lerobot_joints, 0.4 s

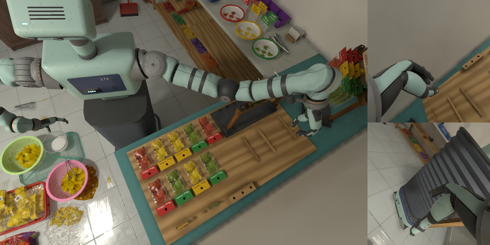R joints -21 96 -44 122 -80 41 41, 63 -378 742, 1 0 -100, -50 87 -1, 81, tips 13 -10 103, 18 89 104, 3 90 105. L joints 59 70 41 52 74 -140 28, 407 707 1159, -9 -7 -99, -92 -39 11, 17, tips 13 -25 105, 18 -54 105, 4 -54 105. Torso joints 250. Base. Camera 580 240 1749, -39 10 -91, 16 99 4
{"right_j1.pos": -21.4, "right_j2.pos": 96.4, "right_j3.pos": -43.9, "right_j4.pos": 121.5, "right_j5.pos": -79.7, "right_j6.pos": 40.7, "right_j7.pos": 40.6, "right_grip.pos": 100, "right_thumb_x.pos": 12.6, "right_thumb_y.pos": -10.3, "right_thumb_z.pos": 103.3, "right_index_x.pos": 17.8, "right_index_y.pos": 89.0, "right_index_z.pos": 104.3, "right_middle_x.pos": 3.4, "right_middle_y.pos": 89.6, "right_middle_z.pos": 105.3, "left_j1.pos": 58.7, "left_j2.pos": 70.4, "left_j3.pos": 41.5, "left_j4.pos": 51.8, "left_j5.pos": 73.8, "left_j6.pos": -140.0, "left_j7.pos": 28.4, "left_grip.pos": 21, "left_thumb_x.pos": 13.2, "left_thumb_y.pos": -24.5, "left_thumb_z.pos": 104.7, "left_index_x.pos": 18.1, "left_index_y.pos": -53.6, "left_index_z.pos": 105.0, "left_middle_x.pos": 3.6, "left_middle_y.pos": -54.0, "left_middle_z.pos": 105.4, "t1.pos": 249.5, "forward.pos": 0.0, "left.pos": 0.0, "turn_left.pos": 0.0}

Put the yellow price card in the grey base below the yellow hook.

{"right_j1.pos": -21.5, "right_j2.pos": 96.4, "right_j3.pos": -43.9, "right_j4.pos": 121.5, "right_j5.pos": -79.6, "right_j6.pos": 40.7, "right_j7.pos": 40.5, "right_grip.pos": 100, "right_thumb_x.pos": 12.6, "right_thumb_y.pos": -10.3, "right_thumb_z.pos": 103.3, "right_index_x.pos": 17.8, "right_index_y.pos": 89.0, "right_index_z.pos": 104.3, "right_middle_x.pos": 3.4, "right_middle_y.pos": 89.6, "right_middle_z.pos": 105.3, "left_j1.pos": 58.5, "left_j2.pos": 59.6, "left_j3.pos": 37.1, "left_j4.pos": 58.8, "left_j5.pos": 72.3, "left_j6.pos": -137.0, "left_j7.pos": 35.7, "left_grip.pos": 21, "left_thumb_x.pos": 13.2, "left_thumb_y.pos": -24.4, "left_thumb_z.pos": 104.7, "left_index_x.pos": 18.1, "left_index_y.pos": -53.6, "left_index_z.pos": 105.0, "left_middle_x.pos": 3.7, "left_middle_y.pos": -54.1, "left_middle_z.pos": 105.4, "t1.pos": 249.5, "forward.pos": 0.0, "left.pos": 0.0, "turn_left.pos": 0.0}
